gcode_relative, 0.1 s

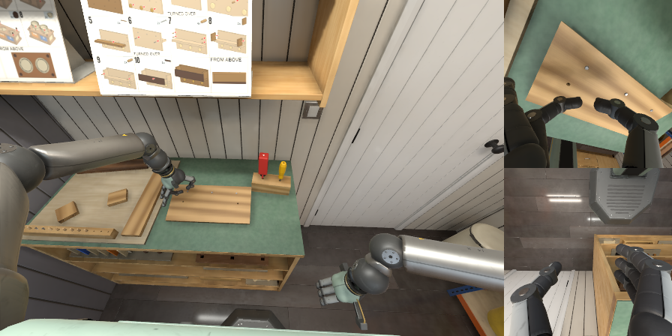R 257 -278 902, -1 0 -100, -9 100 0, 83, tips 0 -51 146, 23 50 147, 0 50 147, -23 50 147. L 612 325 961, 12 -16 -98, 49 -85 20, 15, tips 0 17 129, 23 -102 129, 0 -16 131, -23 -102 129. Base. Head 2 47. Camera 135 3 1641, 68 3 -73, 4 -100 0

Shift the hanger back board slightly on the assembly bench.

T1 G91 G1 X0.0 Y0.0 Z0.0 A0.0 B0.0 C0.0 S82.9
T2 G91 G1 X-2.6 Y7.9 Z0.5 A-0.2 B-1.4 C-4.0 S15.8
